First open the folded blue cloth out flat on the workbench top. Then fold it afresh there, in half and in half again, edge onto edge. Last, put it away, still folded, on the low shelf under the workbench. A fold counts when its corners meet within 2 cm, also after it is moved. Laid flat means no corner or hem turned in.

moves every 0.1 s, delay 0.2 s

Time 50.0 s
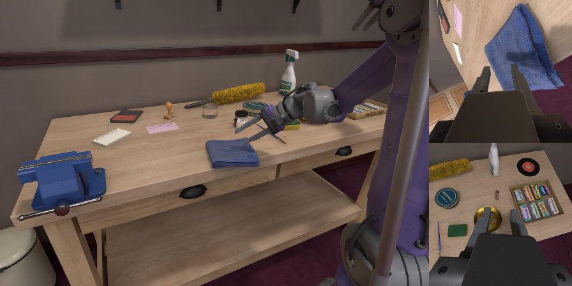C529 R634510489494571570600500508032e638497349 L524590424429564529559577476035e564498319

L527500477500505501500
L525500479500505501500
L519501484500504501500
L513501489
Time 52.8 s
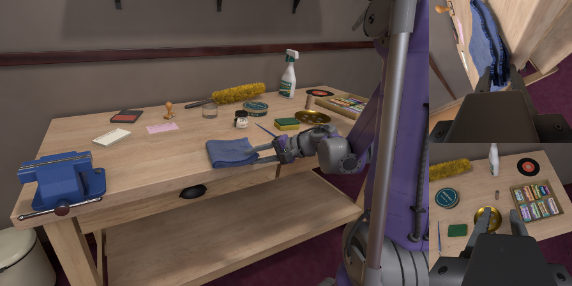C529 R634510489494571570600500508032e638497349 L531605415426550544543587474028e565500328

L503504499500500500494
L502503499500500500495
L501501500500500500495
L500500500500500500495
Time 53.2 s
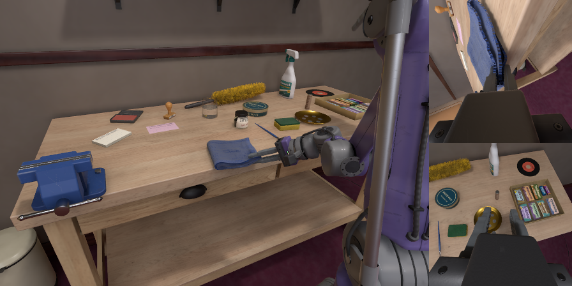C529 R634510489494571570600500508032e638497349 L532606414426550544543587474010e566500330

hold
L500500500
L499495500499500499500
L498487501498500498500
L497476502497501495500
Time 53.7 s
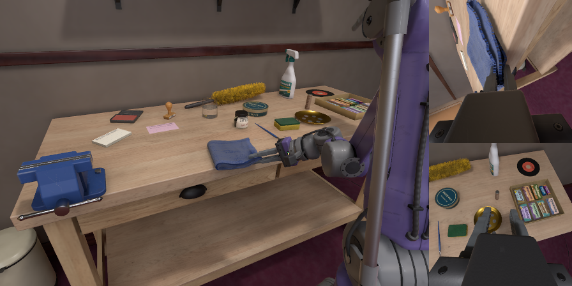C529 R634510489494571570600500508032e638497349 L533606414426550544543587475009e566500330

L496466503496502493500
L494459502496502492500
L492456500495502492500
L487458493495502492500
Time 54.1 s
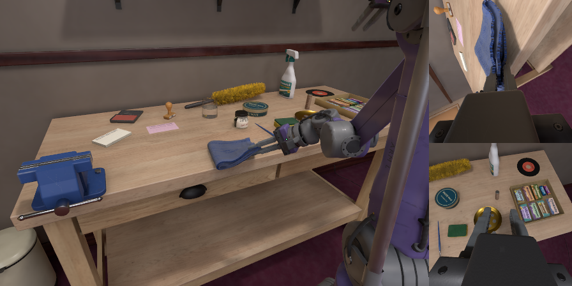C529 R634510489494571570600500508032e638497349 L531596415430558542549582470009e564497313

L482461485495502492500
L477469474495502492500
L472477466496502493500
L470485461497501495500
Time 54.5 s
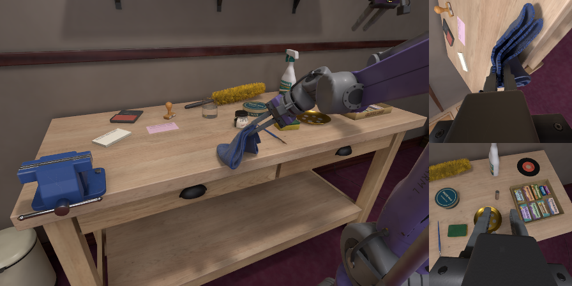C529 R634510489494571570600500508032e638497349 L526578412440569539558572462009e565498291

R500500500 L470491458496501496500
L469493457496501496500
L469493457496500495500
L469493457496500495500
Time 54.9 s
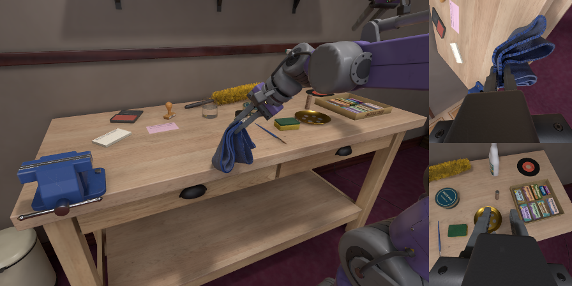C529 R634510489494571570600500508032e638497349 L513570395447577537563564456009e578503275

L469494457497501496500
L472495460497501496500
L476495465497501497500
L482496475497501498500
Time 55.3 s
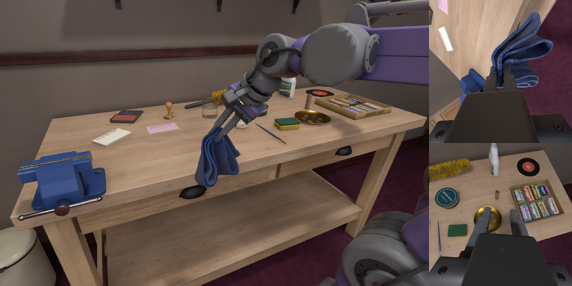C529 R634510489494571570600500508032e638497349 L499567376453582534567558453009e598506279

L489498485498501498500
L495499493
L498500498499500499500
L500500500
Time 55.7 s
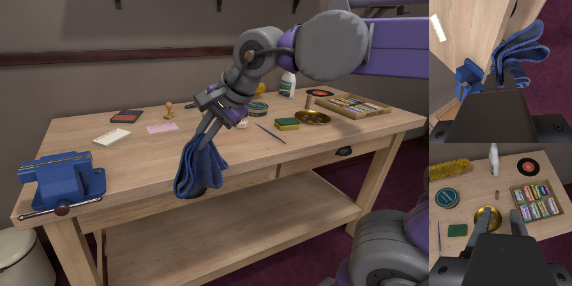C529 R634510489494571570600500508032e638497349 L491566365457584532568554451009e606506289

hold
hold
hold
hold
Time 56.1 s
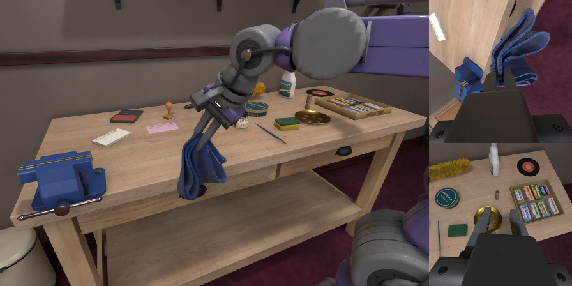C529 R634510489494571570600500508032e638497349 L491565365457585532569553451009e606506290

hold
hold
hold
hold
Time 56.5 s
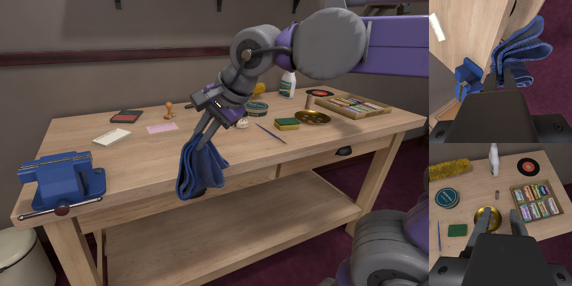C529 R634510489494571570600500508032e638497349 L491565365457585532569553451009e606506290

hold
hold
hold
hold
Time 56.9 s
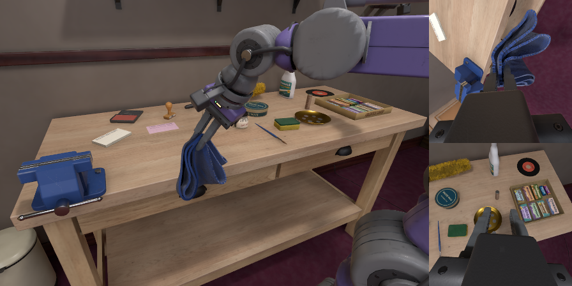C529 R634510489494571570600500508032e638497349 L491565365457585532569553451009e606506290

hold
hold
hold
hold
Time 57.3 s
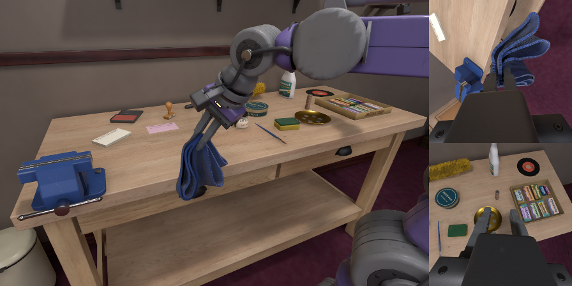C529 R634510489494571570600500508032e638497349 L491565365457585532569553451009e606506290

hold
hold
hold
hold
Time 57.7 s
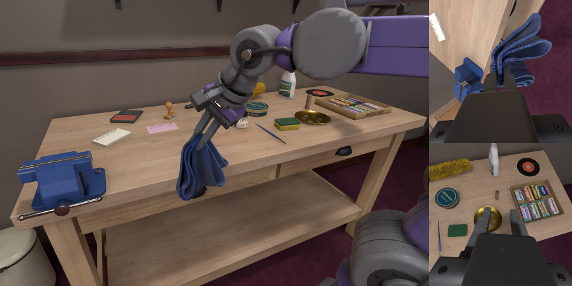C529 R634510489494571570600500508032e638497349 L491565365457585532569553451009e606506290

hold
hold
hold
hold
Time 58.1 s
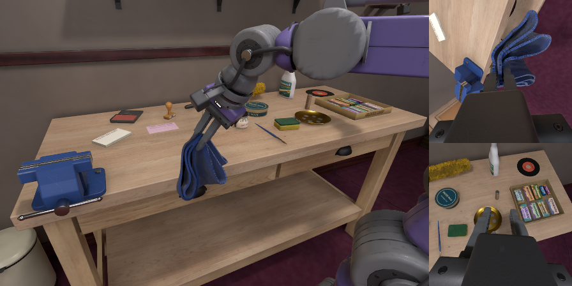C529 R634510489494571570600500508032e638497349 L491565365457585532569553451009e606506290

R500501500 L500501500
R500505500e500504499 L501505500499500499500e499504499
R500510500e501510500 L501510499e499508499
R500514499e501515500 L501513499e500513499
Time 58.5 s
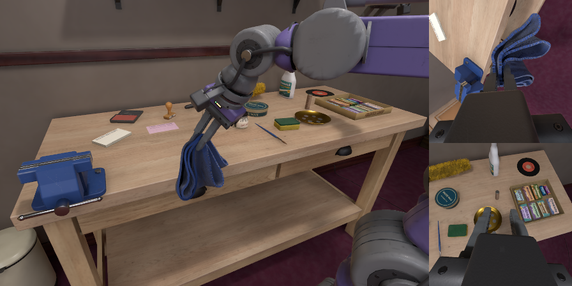C529 R634510489494571570600500508032e638497349 L491566365457585532569553451009e606506290

R501516499e501518500 L500516499e500516499
R500520500e501521500 L500521500e499519499
R500524500e501521499 L500524500e499520499
R500526500e501520498 L500525500e499519499
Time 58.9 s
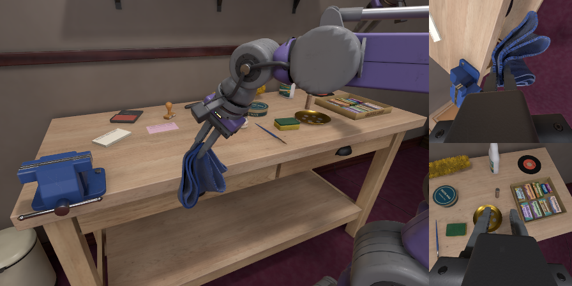C529 R634516488494571570600500508032e638503348 L491572364457585531569553450009e606511290

R500524500e500519498 L499523500e499518499
R499521501e500519500 L499521501e499518500
R499520501e500519500 L500520501e499518499
R500519500e500519500 L500519500e500519499
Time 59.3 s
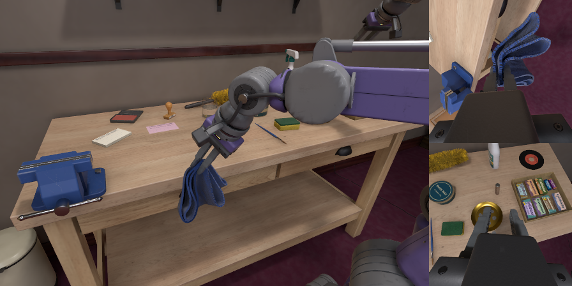C529 R634527488494571570600500508032e638512348 L491583364457585531569553450009e605519290

R500520500e499520500 L500520500e500519500
R500521500e499520500 L500522500e500520500
R500521501e499520501 L500521500e501520500
R500521501e498520501 L500520500e501520501
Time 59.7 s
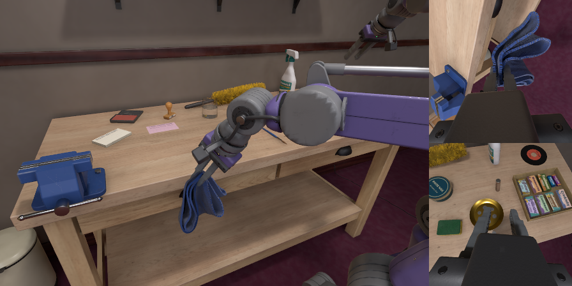C529 R634536489494571570600500508032e638521348 L491592364457585531569553450009e605528290

R500520500e498521501 L500520500e501521501
R500521500e497522501 L500521500e501522501
R500520500e497522502 L500520500e501522502
R500521501e497522502 L500520501e501522502
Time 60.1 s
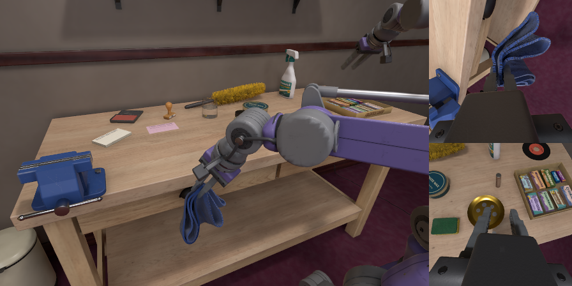C529 R634545489494571570600500508032e637530348 L491601365457585531569553450009e605537290

R499521501e497522502 L500521501e501523503
R499521500e496523502 L500521500e502524503
R500520500e496523502 L500520500e502524504
R501519500e495523502 L500519500e502524504
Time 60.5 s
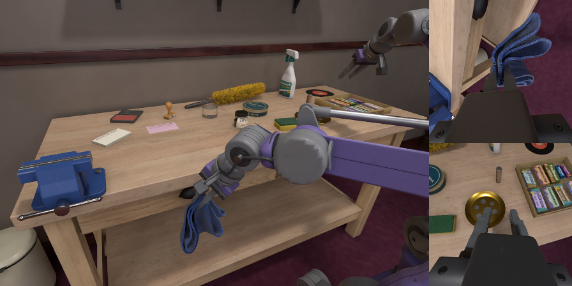C529 R634555489494571570600500508032e636540349 L491610365457585531569553450009e606547292

R500519500e495523502 L500520500e503524504
R500519500e495522502 L500519500e503524504
R500519500e495521501 L500519500e503523504
R500519499e495520500 L500519499e503522504
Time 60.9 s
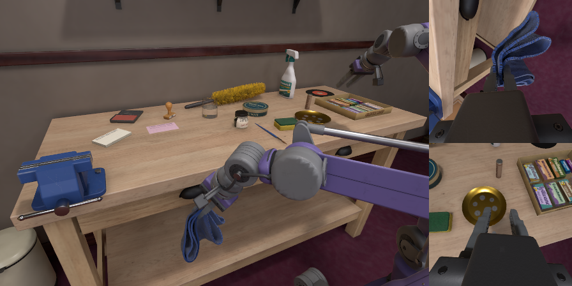C529 R634564489494571570600500508032e634550350 L491619365457585531569553450009e607557294

R500518499e496519499 L501518499e504522503
R501515499e496518500 L501515499e503520502
R501512500e497515501 L500512500e503517502
R500508500e499509499 L500508500e501510501
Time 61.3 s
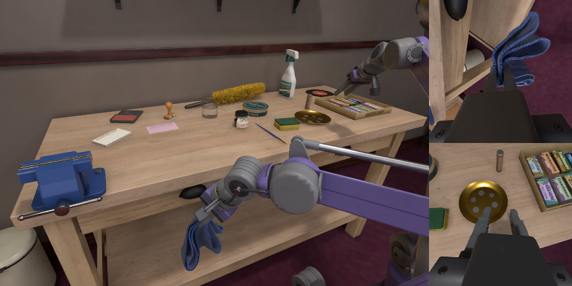C529 R634572489494571570600500508032e632559350 L491627365457585531569553450009e608567295

R500504500 L501504499
L501502499
L500501500
R500501500
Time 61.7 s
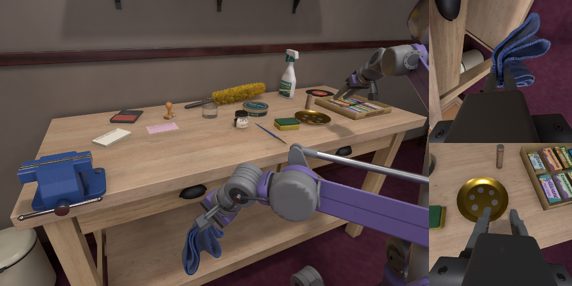C529 R634575489494571570600500508032e631564350 L491631365457585531569553450009e609572296

hold
hold
hold
hold
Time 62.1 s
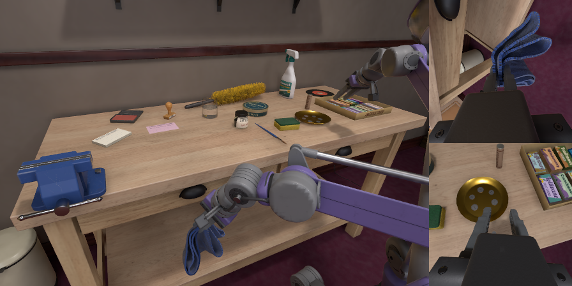C529 R634576489494571570600500508032e631564350 L491631365457585531569553450009e609572296

hold
hold
hold
hold
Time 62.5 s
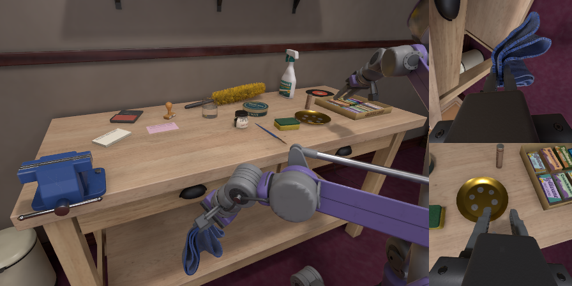C529 R634576489494571570600500508032e631564350 L491631365457585531569553450009e609572296

hold
hold
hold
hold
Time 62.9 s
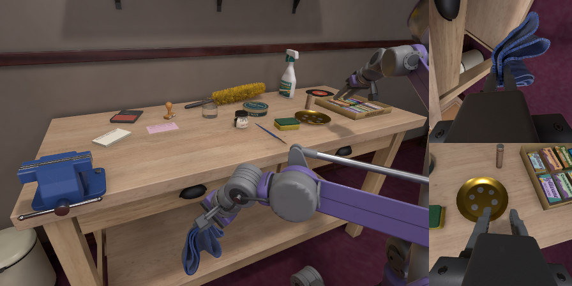C529 R634576489494571570600500508032e631564350 L491631365457585531569553450009e609572296

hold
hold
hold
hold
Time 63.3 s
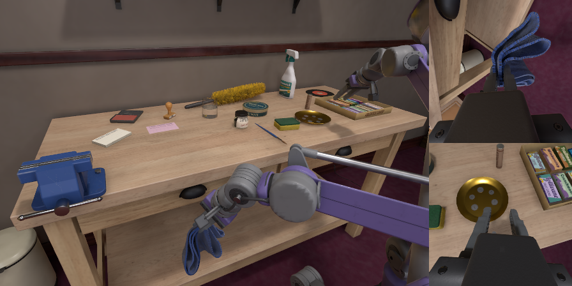C529 R634576489494571570600500508032e631564350 L491631365457585531569553450009e609572296

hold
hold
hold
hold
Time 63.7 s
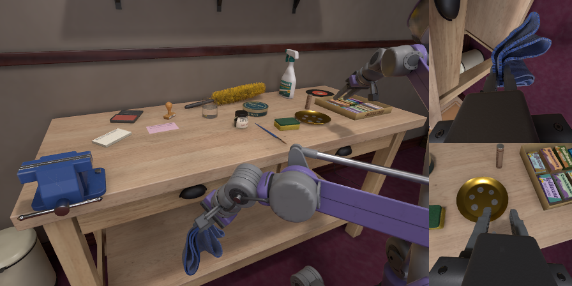C529 R634576489494571570600500508032e631564350 L491631365457585531569553450009e609572296

L499506501500500500500
L498515503500500501500
L496527507501500502500
L493539510502500503500
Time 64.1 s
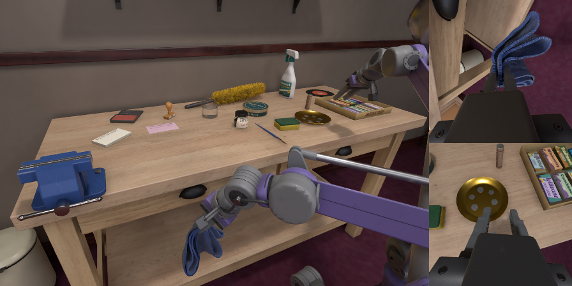C529 R634576489494571570600500508032e631564350 L490633365457585531569553450009e609572296

L491549512503500504500
L491556514503500504500
L491558514503500504500
L491558514503500504500
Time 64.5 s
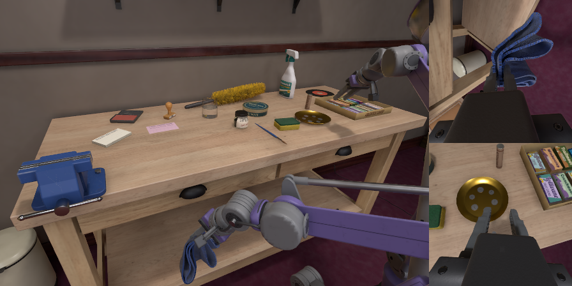C529 R634576489494571570600500509032e631564350 L487652370452581534565559453009e603569295

L491555515503500504500
L490552516503500504500
L489549518503501504500
L488546522502501504500
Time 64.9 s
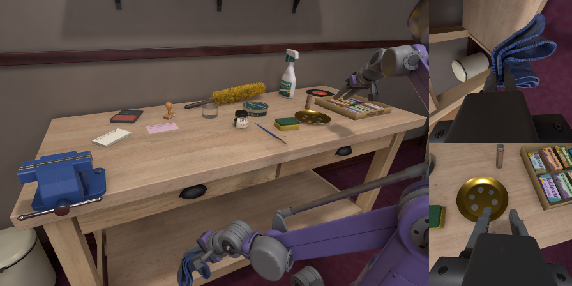C529 R634576489494571570600500509032e631564350 L483677377447575539561566456009e581563307

L485543527502500504500
L481540534503500505500
L479536540504500505500
L477531544504500505500
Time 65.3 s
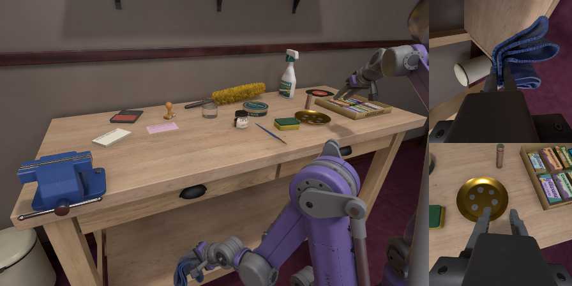C529 R634576489494571570600500509032e631564350 L477697387442570542556571459009e551568332

L476524547504500506500
L475518549504500506500
L475514550504500505500
L475513550504500505500
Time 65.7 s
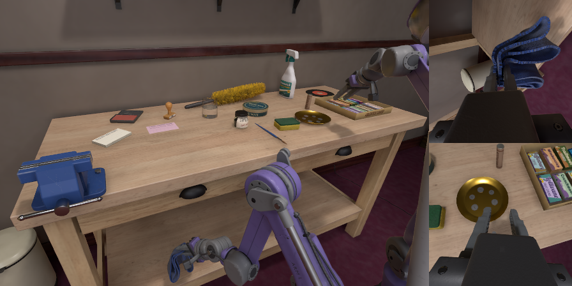C529 R634576489494571570600500508032e631564350 L467709407437563546550578463009e534585351

L475512550504501505500
L474512550504500506500
L474513550504500506500
L475513550504501505500
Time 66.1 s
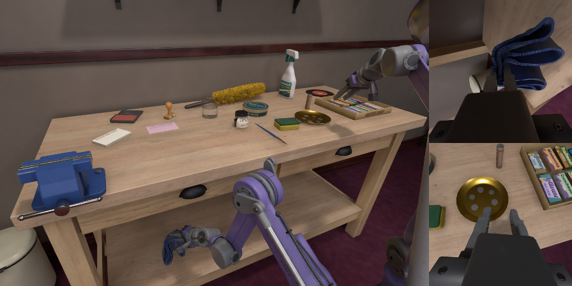C529 R634576489494571570600500508032e631564350 L455715429433556549545583467009e529597361

L483518535502502503500
L497526510499503499500
L508530490497505496500
L514529480496505494500
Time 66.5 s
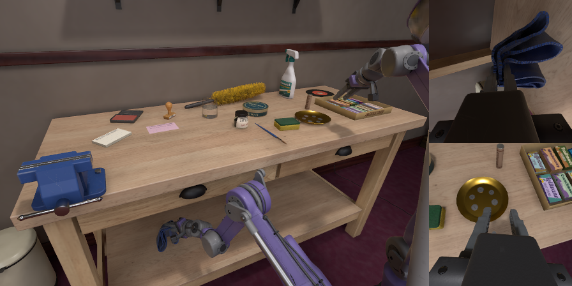C529 R634576489494571570600500508032e631564350 L447723447431551552540586469009e525612369

L514524480496504494500
L510516484496503496500
L506509490497502498500
hold
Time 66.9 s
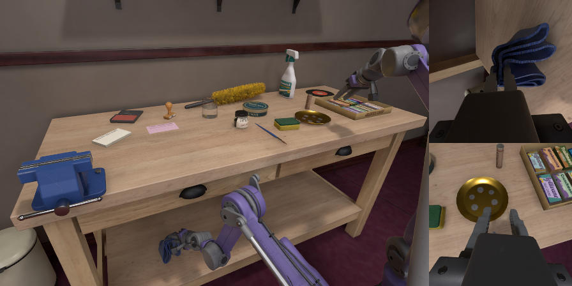C529 R634576489494571570600500508032e631564350 L452735440439559553545581462009e522616370

hold
hold
hold
hold
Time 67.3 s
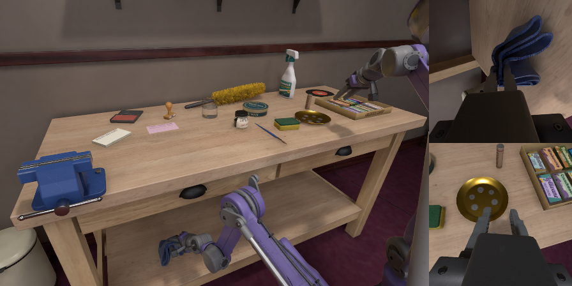C529 R634576489494571570600500508032e631564350 L453736438440560552545580460009e522617369

hold
hold
hold
hold
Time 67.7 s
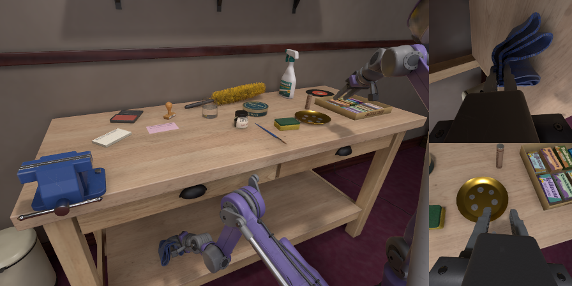C529 R634576489494571570600500508032e631564350 L453736438440560552545580460009e522617369

hold
L500504495500503500500
L499508490499506500500
L498511484499508499500
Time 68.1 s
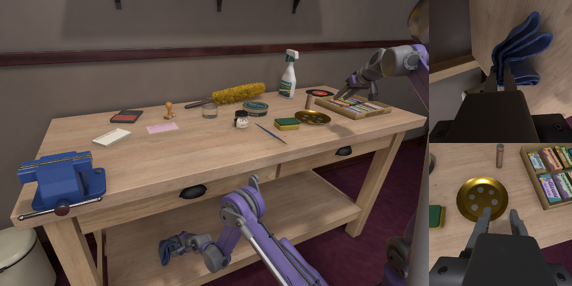C529 R634576489494571570600500508032e631564350 L453736438440560553545580460009e522617369

L497514481498509498500
L495514480497511498500
L493514481497511498500
L495515481497510498500
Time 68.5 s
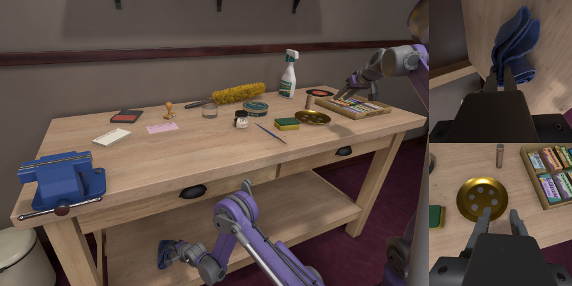C529 R634576489494571570600500508032e631564350 L452742431448562558541578453009e517619367

L498517482497510498500
L504519485497508498500
L509521487496505499500
L512521490496503499500
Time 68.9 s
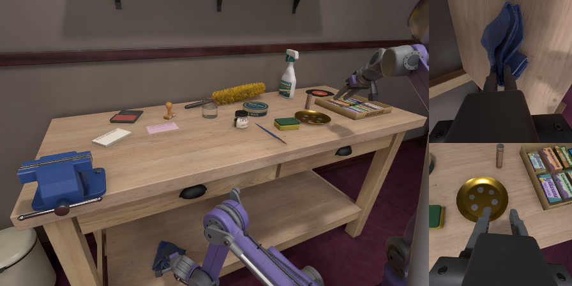C529 R634576489494571570600500508032e631564350 L450749422459566563536575445009e510623362

L512520491497502498500
L512518493
L511517494498500499500
L509515496
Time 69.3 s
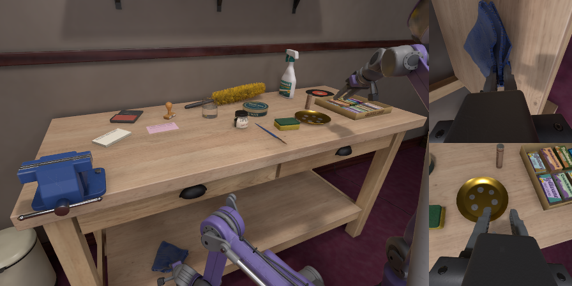C529 R634576489494571570600500508032e631564350 L455758418463569562536572441009e508629362

L507512497
L504506498
hold
hold
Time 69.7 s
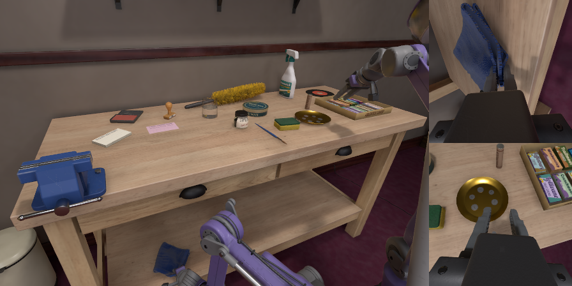C529 R634576489494571570600500508032e631564350 L459763416463570561536572440009e508635363

L500501500
L500501500499501499511
hold
L499499501499500500523
L498498502
L499500501
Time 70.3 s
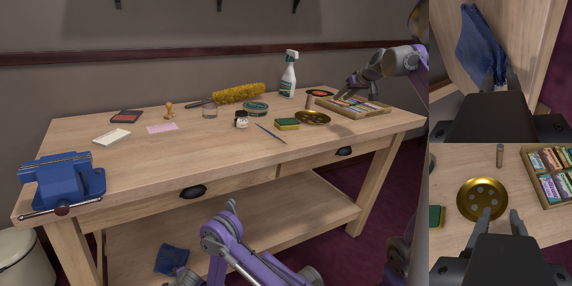C529 R634576489494571570600500508032e631564350 L459763416464570561536571440019e508635363

L499499502
L499498502
L501498497499500499500
L505499491498500499500
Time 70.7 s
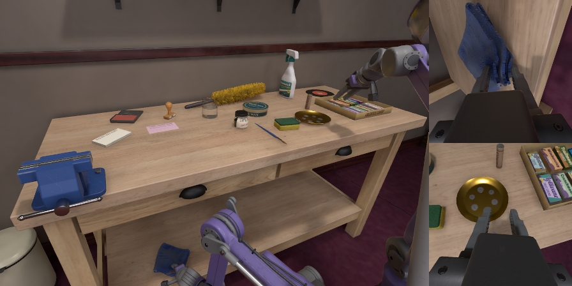C529 R634576489494571570600500508032e631564350 L458762418463570561536571440035e508633363

L509499485497500498500
L511498482496500498540
L510490480495500497540
L509481479494500496540
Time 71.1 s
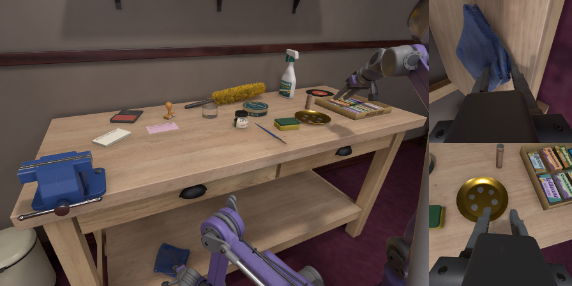C529 R634576489494571570600500508032e631564350 L460761414465573559537569438035e508631363

L507471479493500496531
L505466481492500496500
L504465482492500495500
L504467484494500496500
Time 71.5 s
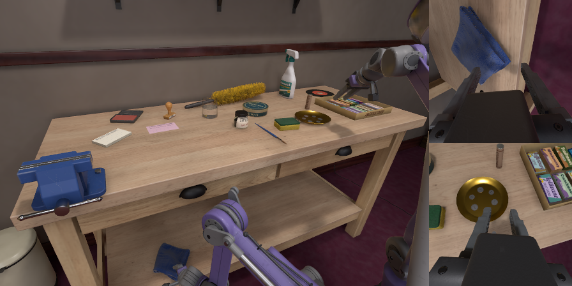C529 R634576489494571570600500508032e631564350 L464753405468579552541561432075e510619359

L503476488496500497500
L502485493497500498500
L501493497
L500498499
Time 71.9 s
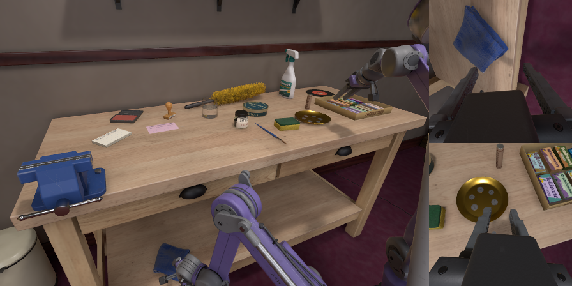C529 R634576489494571570600500508032e631564350 L466739398473586544544552426080e516602354

hold
hold
hold
hold
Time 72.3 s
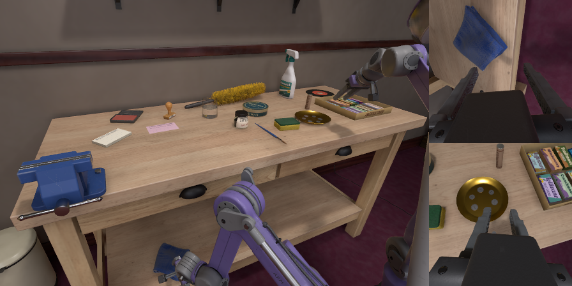C529 R634576489494571570600500508032e631564350 L466738397474587543544550426080e517600353

hold
hold
hold
hold
